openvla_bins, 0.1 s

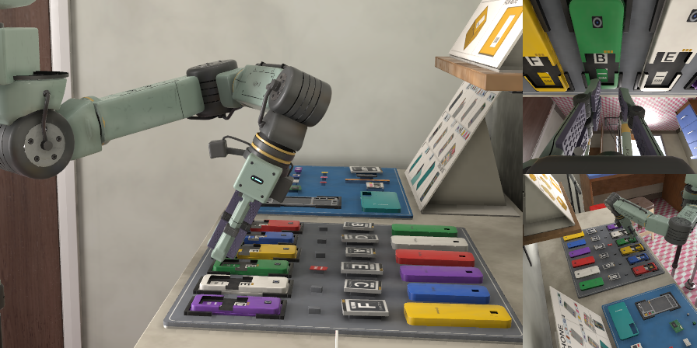R -55 105 1160, -44 87 21, -11 19 -98, 25. Base. Camera 369, 1 -98 -19

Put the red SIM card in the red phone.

129 127 130 128 129 124 52 128 128 128
